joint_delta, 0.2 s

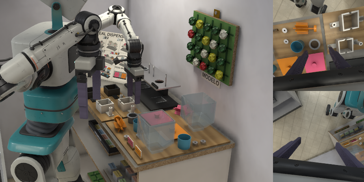R joints 153 74 -115 118 122 -113 48, 301 -345 380, 0 0 -100, 0 100 0, 128. L joints 113 66 -123 134 88 -76 99, 325 270 131, 0 2 -100, -56 83 1, 78. Torso joints 398. Base. Camera 626 -1389 908, -16 90 -40, 98 18 2

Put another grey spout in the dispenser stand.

R500500500500501500500500 L457461496490473541535500 B500500500
